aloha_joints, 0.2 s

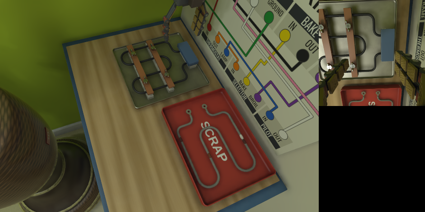R joints -12 30 22 67 0 59 96, 723 147 181, 2 0 -100, 100 9 2, 96. Torso joints 261. Camera 473 -305 651, 19 41 -89, 95 -30 7
[-0.207, 0.528, 0.391, 1.162, 0.002, 1.038, 1.684, 0.72, 0.261]

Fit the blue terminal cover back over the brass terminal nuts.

[-0.206, 0.492, 0.406, 1.200, 0.002, 1.030, 1.683, 0.83, 0.261]
